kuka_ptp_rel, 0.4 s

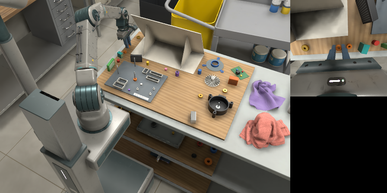R joints -35 60 -28 70 18 57 98, 663 185 47, 0 -16 -99, -100 -2 0, 19. Torso joints 524. Base. Camera -474 -606 1180, 55 33 -77, 48 -88 -3

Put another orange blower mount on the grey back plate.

PTP_REL {A1 -5.96, A2 -10.86, A3 -1.73, A4 15.04, A5 -1.63, A6 -3.48, A7 0.55}
GRIP(9.4)
